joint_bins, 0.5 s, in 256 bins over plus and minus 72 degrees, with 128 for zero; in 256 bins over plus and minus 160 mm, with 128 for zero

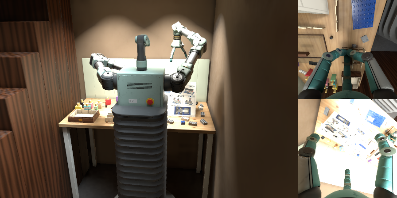R joints 126 28 -97 70 -119 142 79, 525 -202 481, 0 0 -100, 0 100 0, 142, tips 0 -82 147, 71 41 147, -71 41 147. L joints 106 35 -113 128 -113 85 -83, 384 140 169, 0 0 -100, -85 -53 0, 0, tips 0 6 146, 7 -5 147, -7 -5 146. Torso joints 414. Base. Camera -1328 -227 810, 93 13 -34, 13 -99 -1

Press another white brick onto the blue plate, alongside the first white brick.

129 127 129 129 128 129 130 255 128 128 128 128 128 128 128 128 128 128 130 128 130 127 128 128 0 128 128 128 128 128 128 128 128 128 128 115 161 120
